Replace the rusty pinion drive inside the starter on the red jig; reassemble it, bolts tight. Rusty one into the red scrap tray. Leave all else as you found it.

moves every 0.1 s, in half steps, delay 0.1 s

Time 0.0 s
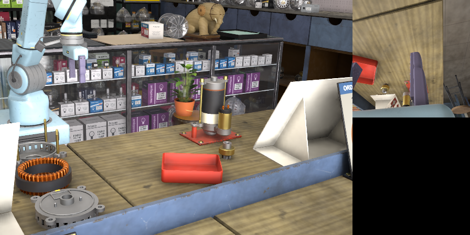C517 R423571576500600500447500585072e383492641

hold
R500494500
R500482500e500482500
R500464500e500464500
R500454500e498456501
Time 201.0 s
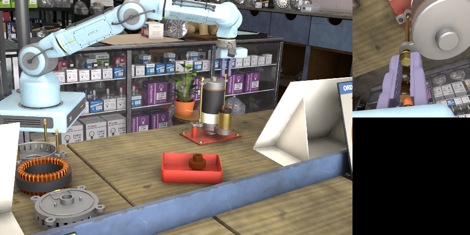C517 R544577634500600500405500468012e463526640

R500506500
R500504500
hold
hold
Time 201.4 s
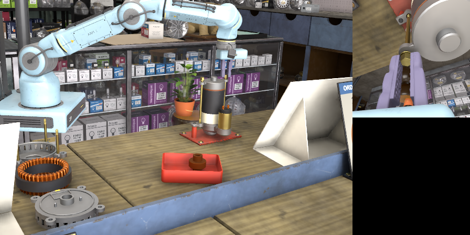C517 R545578634500600500405500468012e463527640

hold
R500502500501502502500
R500502500501516502500
R498504501500534500500
R500504503500562500500
R500504503500590500500
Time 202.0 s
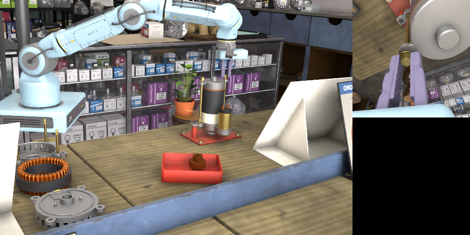C517 R544578634500600500402500480012e463527640

R501504504500602500500
R501504504500604500500
R502504503498606501500
R502504503498606501500
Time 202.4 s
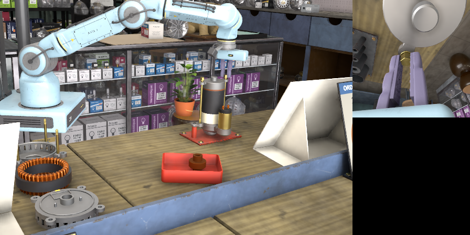C517 R545578635500600500408500540012e463526642

R504504502498608501500
R503504500500608500500
R503504500500606500500
R504504499498610501500
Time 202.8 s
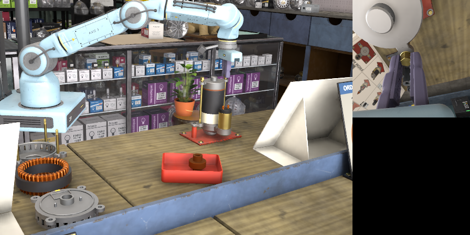C517 R546578636500600500473500596012e465528645

R503504498498608501500
R503502498500608500500
R502502496500608500500
R501502494500610500500
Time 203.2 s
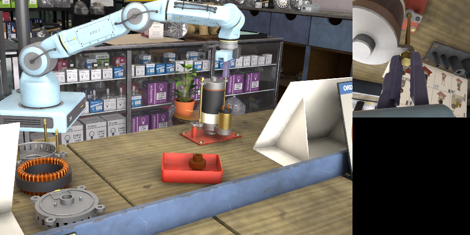C517 R547578636500600500551500586012e466531647

R501502494500608500500
R499502496500608500500
R498502494500606500500
R496502495500608500500
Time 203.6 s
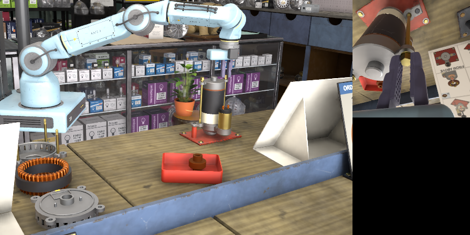C517 R547578635500600500597500522012e467533648

R496502495500610500500
R496502495500606500500
R495502496500604500500
R495502496500606500500
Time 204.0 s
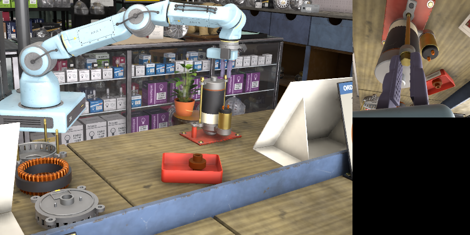C517 R547578634500600500584500446012e467534650

R493500498500606500500
R493498498500608500500
R493498498500604500500
R494496499499582498500
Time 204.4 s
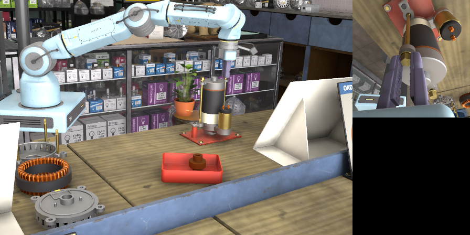C517 R546578633500600500521500402012e467533652

R497494500499554498500
R497494500500528500500
R499494498500512500500
hold
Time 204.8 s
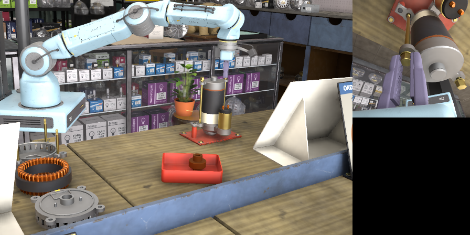C517 R546578633500600500478500403012e467533654

hold
R499494496500500500512
R498494494500496500500
R499494493500484500500
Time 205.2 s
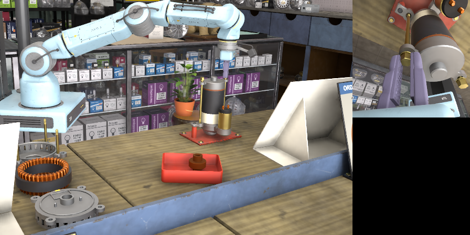C517 R546578633500600500476500403013e467533654

R502502496500466500500
R506504498500438500500
R507502499500412500500
R508502501500400500500
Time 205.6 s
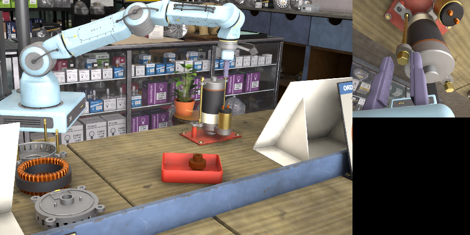C517 R546578632500600500495500400024e467533652

R509502505501398502500
R508500507501400502500
R508502507500400500500
R503500508500400500500
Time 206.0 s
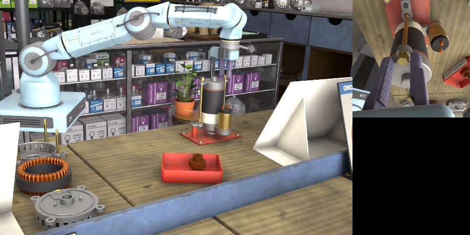C517 R548578633500600500571500430024e468536648

R502502509498398501500
R503502510500398500500
R501500512501398502500
R497500510500396503500
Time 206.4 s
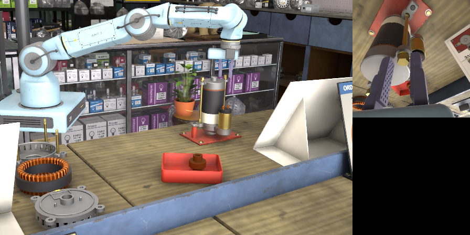C517 R549578635501600500600499498024e469537647

R496500508500394500500
R495500509500394500500
R492500506500392500500
R492502506500392500500
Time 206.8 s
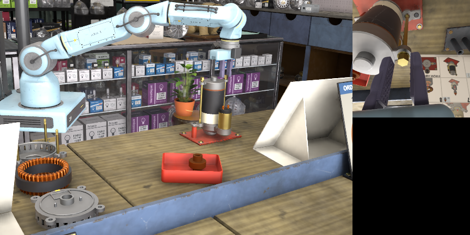C517 R548578636500600500571500570024e467534648

R490500503500390500500
R490500500500390500500
R490500500500394500500
R490500500500392500500
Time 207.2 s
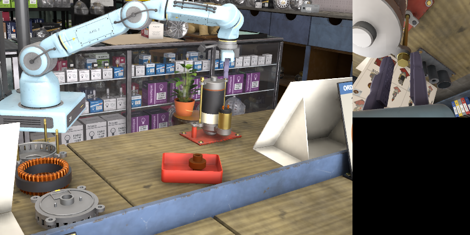C517 R546578637500600500497500600024e465528647

R492500496500392500500
R494502492498394501500
R494500492500394500500
R494500492501396502500
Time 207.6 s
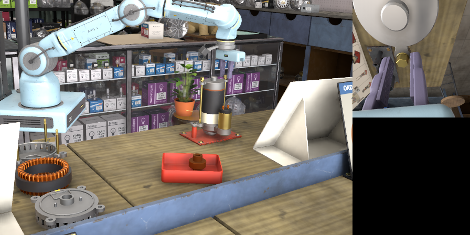C517 R544578636500600500425500567024e463525644

R497500490500396500500
R500502490500400500500
R502500493500422500500
R508500497500450500500
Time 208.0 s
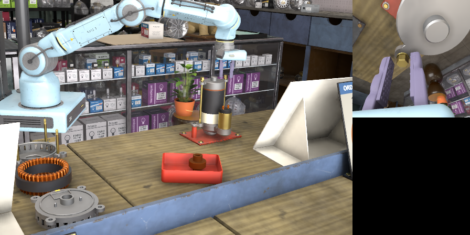C517 R543578634500600500400500495024e462524640

R507500499500474500500
hold
hold
R501500502500500500476
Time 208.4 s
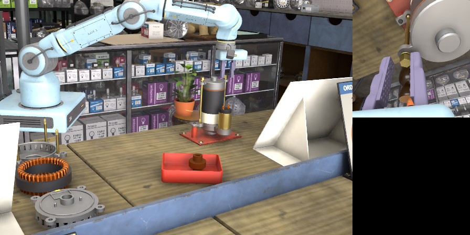C517 R544578634500600500404500472024e463526640

R501500502500502500500
R501500502500516500500
R501500502500534500500
R501500504500562500500
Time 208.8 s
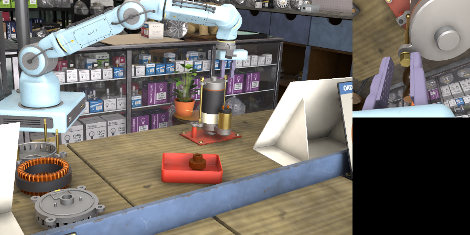C517 R544578634500600500402500480024e463527640

R502500506500588500500
R502500506500598500500
R505502506499604498500
R504502505499606498500
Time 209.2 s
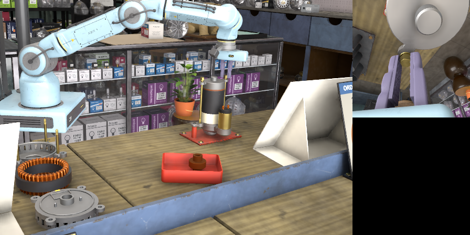C517 R545578635500600500409500542013e464527642

R504502505499604498500
R505500504500602500500
R504500502500604500500
R504500502500606500500
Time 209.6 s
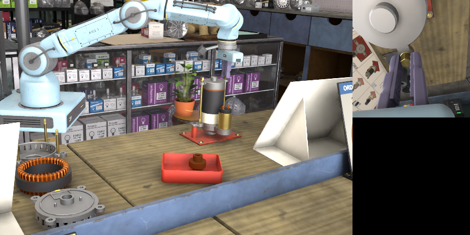C517 R545578636500600500466500594012e465528645

R506500501500606500500
R504500499499608498500
R503500498499606498500
R503500498500608500500
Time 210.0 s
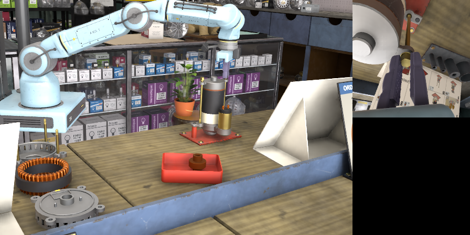C517 R547579636500600500544500590012e466530647

R502500496500610500500
R502500496500608500500
R501500494500606500500
R499500496500604500500
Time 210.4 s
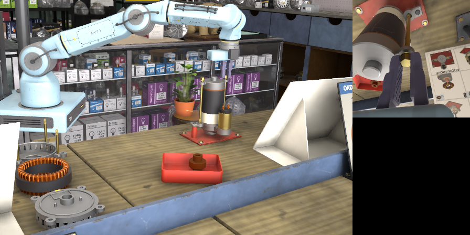C517 R547579635500600500592500539012e467533648

R498500494500602500500
R496500495500602500500
R496500495500604500500
R495500496500604500500
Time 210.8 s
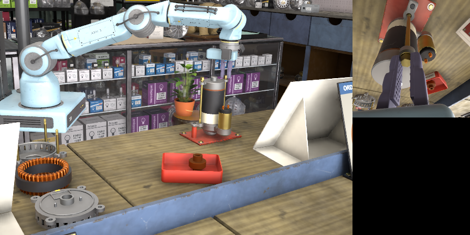C517 R547579634500600500593500463012e468534649

R495500496499602498500
R495500496499588498500
R496500498500562500500
R496500498500536500500
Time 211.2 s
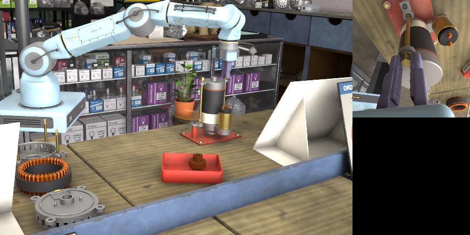C517 R547579633500600500539500408012e467533652

R497500500
hold
hold
R499500496500500500512
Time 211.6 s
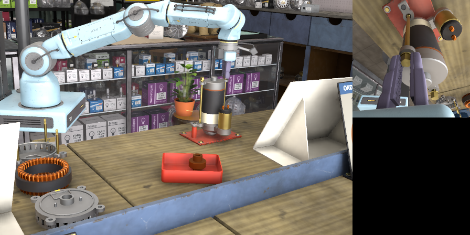C517 R546579633500600500528500404012e467533652

R501500492500496500500
R504500492500482500500
R506502498500464500500
R507500502500436500500
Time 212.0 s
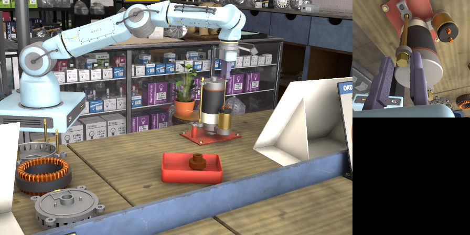C517 R547579632500600500537500407024e468534651

R506500505500412503500
R506500505501400502500
R506502508500398500500
R503500508500398500500
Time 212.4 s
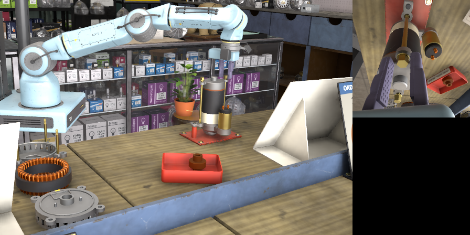C517 R548579633500600500586500449024e469538648

R501500512500394500500
R500502510501392502500
R497498512501394502500
R497500510500394500500
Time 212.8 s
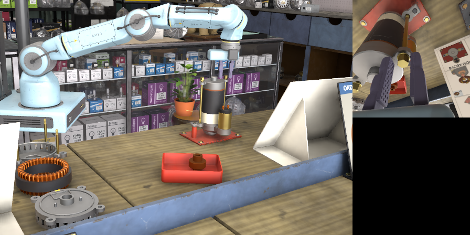C517 R549579635500600500599500515024e469537647

R495500509500394500500
R492500509500392500500
R492500503500392500500
R490498503500390500500
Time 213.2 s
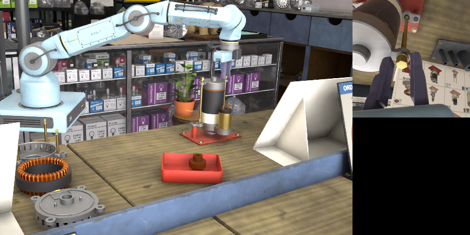C517 R547579637500600500548500588024e467533648

R490500503500394500500
R490500500500392500500
R490500497500392500500
R491500495500394500500
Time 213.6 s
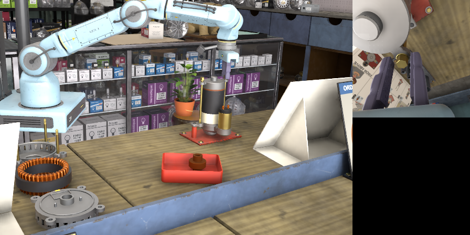C517 R545579637500600500469500595024e465528647

R492500493500396500500
R494498492500392500500
R497500492500410500500
R504500495500438500500
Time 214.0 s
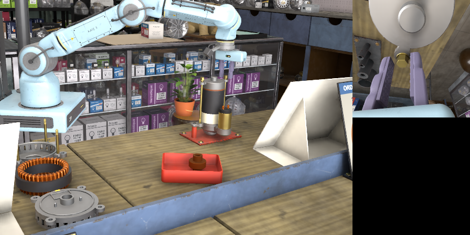C517 R544579636500600500411500545024e463525644

R506500495500464500500
R505500496500484500500
hold
hold
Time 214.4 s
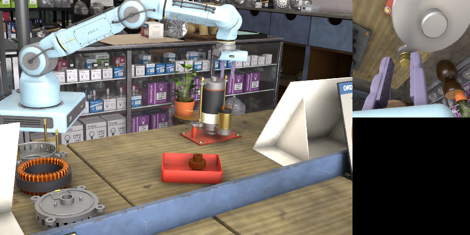C517 R544579635500600500403500522024e463526642

hold
R500500500500502500476
hold
R501500502
hold
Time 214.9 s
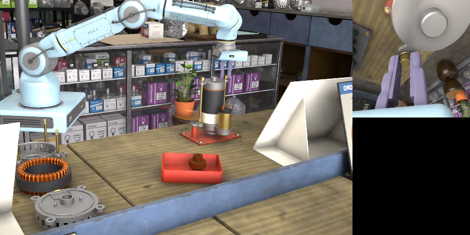C517 R544579635500600500403500523013e463526642

hold
hold
R500500500500508500500
R501500502500524500500
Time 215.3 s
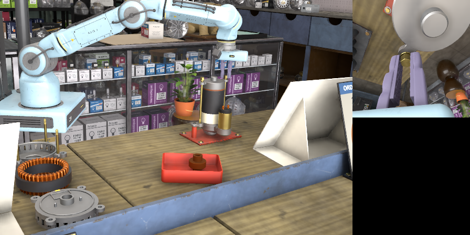C517 R545579635500600500403500523012e463526642

R501500504500550500500
R501500504500578500500
R504500505500598500500
R504500505500606500500
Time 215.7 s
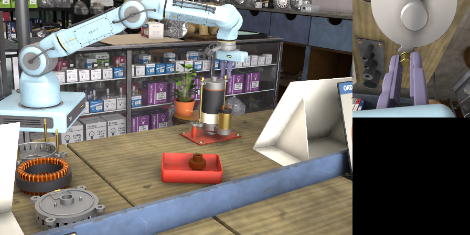C517 R545579635500600500417500556012e464527644

R505500504499606498500
R504500502499606498500
R504500502500608500500
R504500499500608500500
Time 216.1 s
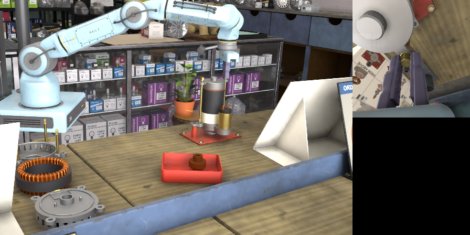C517 R546579636500600500493500600012e465528646

R504500499500608500500
R503500498500606500500
R503500498500606500500
R502500496500606500500
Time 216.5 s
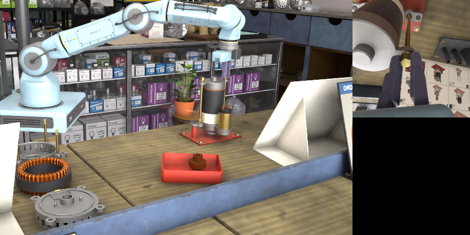C517 R547579636500600500560500580012e466532648

R502500496500608500500
R499500496499606498500
R499500496499608498500
R499500496500608500500
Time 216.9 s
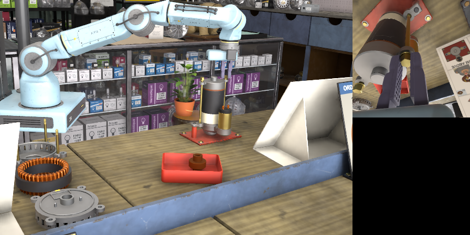C517 R548579634501600500600499502012e467533649

R498500497500602500500
R496500495500602500500
R495500496500602500500
R495500496500602500500
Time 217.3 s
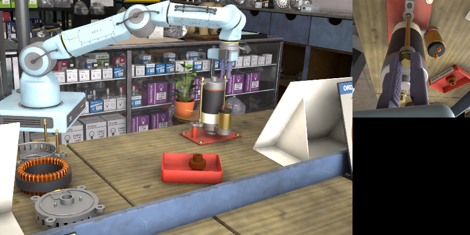C517 R547579633500600500572500431012e468534650

R496500498500582500500
R497500500500554500500
R497500500500528500500
hold
